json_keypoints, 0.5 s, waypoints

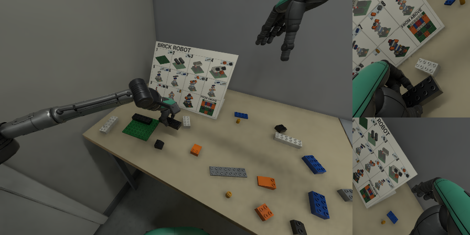R 493 -267 365, 0 0 -100, 100 0 0, 96, tips 15 -12 123, 21 106 124, 4 106 125, -13 107 122, -28 104 102. L 516 10 72, 0 -1 -100, -83 56 0, 15, tips 15 -26 124, 15 -67 125, 7 -45 63, -10 -42 56, -22 -42 51. Base. Head -2 40. Camera 125 -3 482, 71 -3 -71, -4 -100 0
{"right": {"points": [493.0, -266.8, 485.1, 434.8, -266.8, 365.2, 550.8, -266.8, 364.9], "thumb": [15.0, -12.0, 123.1], "index": [21.1, 105.6, 124.2], "middle": [4.0, 106.2, 125.3], "ring": [-12.5, 106.7, 121.6], "little": [-28.1, 104.4, 102.2]}, "left": {"points": [516.0, 11.3, 192.3, 501.3, 19.6, 72.3, 529.9, 0.3, 72.4], "thumb": [15.2, -26.3, 124.0], "index": [14.8, -66.6, 124.9], "middle": [6.9, -45.0, 63.1], "ring": [-10.3, -41.9, 56.2], "little": [-21.9, -41.9, 50.7]}, "base": [0.0, 0.0, 0.000], "head": [-0.037, 0.694]}

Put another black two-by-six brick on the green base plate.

{"right": {"points": [493.1, -266.9, 485.0, 434.8, -266.8, 365.2, 550.8, -266.8, 364.9]}, "left": {"points": [520.5, 82.9, 201.4, 511.8, 86.7, 81.3, 529.2, 76.5, 81.4], "thumb": [17.2, -49.7, 116.2], "index": [18.9, -43.4, 116.9], "middle": [6.9, -45.1, 63.1], "ring": [-10.5, -42.1, 56.1], "little": [-21.5, -41.9, 50.5]}}
